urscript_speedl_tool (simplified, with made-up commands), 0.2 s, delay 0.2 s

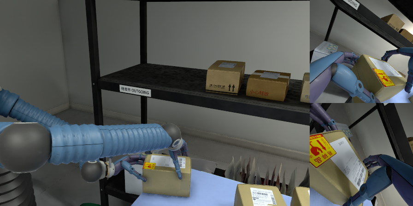R 112 618 938, 28 96 5, 13 -9 99, 116, tips 13 -29 138, 22 112 141, 5 112 141, -11 113 137. L -29 650 956, 96 26 -12, -13 0 -99, 116, tips 14 27 139, 22 -113 141, 6 -113 141, -11 -114 137. Camera 731, 0 34 94, 100 -1 0

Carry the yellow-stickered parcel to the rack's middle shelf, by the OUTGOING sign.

right: speedl(in_tool([-0.013, 0.021, -0.091, 0.00, 0.00, 0.00]), a=5)
right: rq_move(11)
right: set_thumb([0.000, 0.000, 0.000])
right: set_index([0.000, 0.000, 0.000])
right: set_middle([0.000, 0.000, 0.000])
right: set_ring([0.000, 0.000, 0.000])
left: speedl(in_tool([0.088, -0.013, -0.037, 0.00, 0.00, 0.00]), a=5)
left: rq_move(13)
left: set_thumb([0.008, -0.002, 0.000])
left: set_index([0.000, 0.000, 0.000])
left: set_middle([0.000, 0.000, 0.000])
left: set_ring([0.000, 0.000, 0.000])
